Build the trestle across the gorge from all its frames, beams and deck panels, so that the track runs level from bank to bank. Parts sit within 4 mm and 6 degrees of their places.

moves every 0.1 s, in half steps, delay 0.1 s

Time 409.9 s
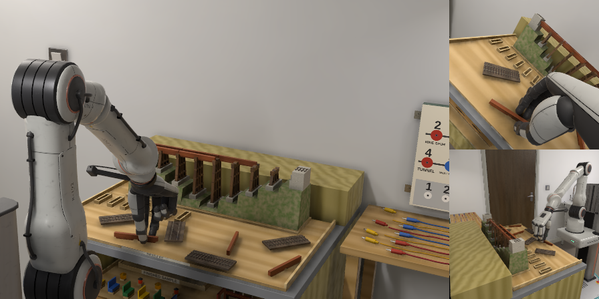C518 R456680617500600500521500598011t521550677i533583678m509583678r486557594l469555584e431561499

Rt500505500i500495500m500494500
Rt500500499i500495500m500499500
Rt500502499i500499499m500498498
Rt501510497i499497498m500495497r500501498l501500499
Rt502518494i499495497m500492496r500500496l501501496
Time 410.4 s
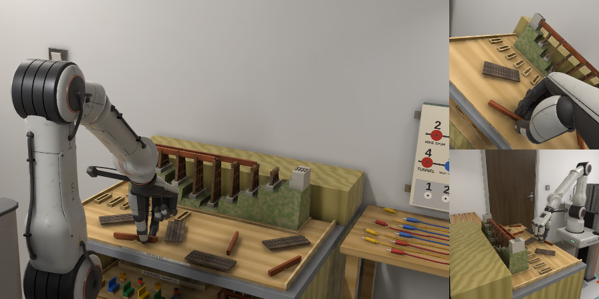C518 R456681617501600500521500598006t521552677i534578678m509579678r486557594l469555584e431561500

Rt502521493i498491497m499490496r500500496
Rr500500496l501501496
Rr500500496l501501497
R500496500r500500496l501501497
R500488500r500501496l500501497
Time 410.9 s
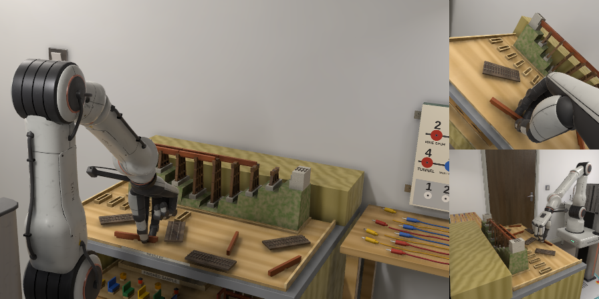C518 R456681617501600500521500598003t521554676i533579678m508578678r486557587l470557579e431561500

R500478498r500501496l500501497
R502472498
R502478498r499501496l500501497
hold
hold
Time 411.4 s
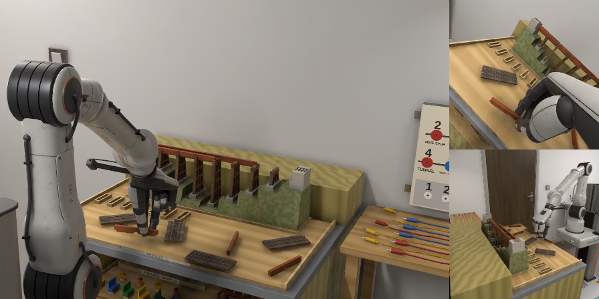C518 R456676617501600500521500598003t521554676i533579678m508578678r486558582l469559574e430561497

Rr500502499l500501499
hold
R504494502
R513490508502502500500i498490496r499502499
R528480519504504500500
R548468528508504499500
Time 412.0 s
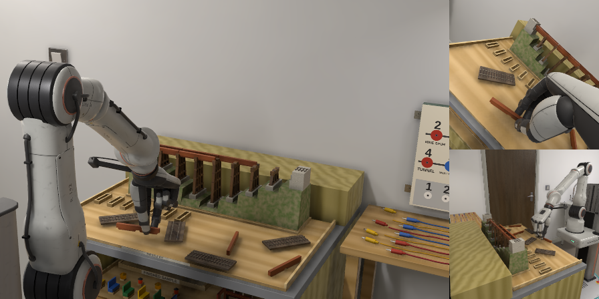C518 R458675618501600500521499598003t521554676i533578678m508578678r486561580l469560572e430561497

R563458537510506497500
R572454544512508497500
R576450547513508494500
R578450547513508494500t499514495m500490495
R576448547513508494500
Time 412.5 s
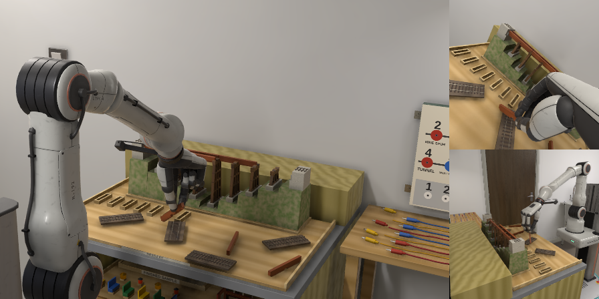C518 R476663630503599510527489596000t523559675i533574676m508577678r485561580l469560572e432560503

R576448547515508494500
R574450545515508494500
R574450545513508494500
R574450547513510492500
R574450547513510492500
